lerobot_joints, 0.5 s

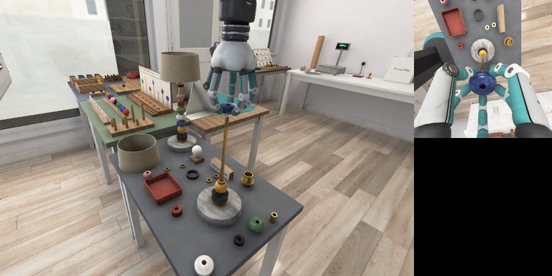R joints -7 31 108 0 41 72, 568 60 366, 0 0 -100, 42 -91 0, 48, tips 0 -34 146, 32 -10 147, 19 25 146, -19 25 146, -31 -10 147. Torso joints 850. Base. Camera 241 -292 528, 53 71 -48, 81 -58 4
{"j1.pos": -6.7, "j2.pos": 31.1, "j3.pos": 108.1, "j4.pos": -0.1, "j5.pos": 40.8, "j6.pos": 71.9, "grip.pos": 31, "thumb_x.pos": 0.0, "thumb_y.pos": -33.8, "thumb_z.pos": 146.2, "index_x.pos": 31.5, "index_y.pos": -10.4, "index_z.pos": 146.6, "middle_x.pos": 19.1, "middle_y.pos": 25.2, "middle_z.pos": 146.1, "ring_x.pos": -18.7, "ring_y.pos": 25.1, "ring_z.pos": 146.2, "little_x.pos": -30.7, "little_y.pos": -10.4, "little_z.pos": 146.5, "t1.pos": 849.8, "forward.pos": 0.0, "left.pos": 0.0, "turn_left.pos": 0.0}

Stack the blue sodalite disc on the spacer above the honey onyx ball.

{"j1.pos": -6.6, "j2.pos": 34.3, "j3.pos": 108.2, "j4.pos": -0.1, "j5.pos": 37.4, "j6.pos": 71.9, "grip.pos": 21, "thumb_x.pos": 0.0, "thumb_y.pos": -27.8, "thumb_z.pos": 144.2, "index_x.pos": 22.5, "index_y.pos": -9.4, "index_z.pos": 143.6, "middle_x.pos": 15.2, "middle_y.pos": 20.4, "middle_z.pos": 144.4, "ring_x.pos": -15.7, "ring_y.pos": 20.3, "ring_z.pos": 144.4, "little_x.pos": -21.6, "little_y.pos": -8.4, "little_z.pos": 143.5, "t1.pos": 849.8, "forward.pos": 0.0, "left.pos": 0.0, "turn_left.pos": 0.0}
